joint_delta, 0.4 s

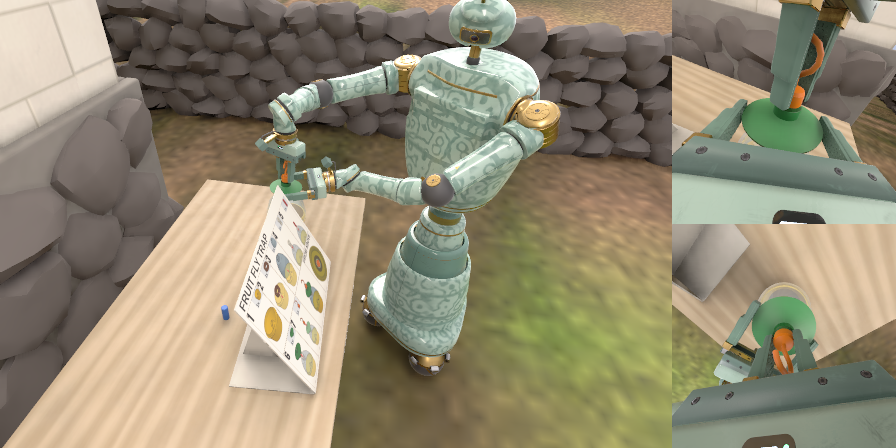R joints 83 28 -67 73 117 -126 -116, 580 -202 998, 1 -1 -100, 37 -93 1, 26. L joints 64 -10 -94 64 -16 -60 -62, 582 -203 958, 89 -45 -10, -45 -89 1, 98. Torso joints 338. Base. Camera 1105 699 1631, -50 -61 -62, -80 60 5

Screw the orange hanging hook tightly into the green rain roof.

R501491498488501500497495 L501499501496501503500496 B500500500
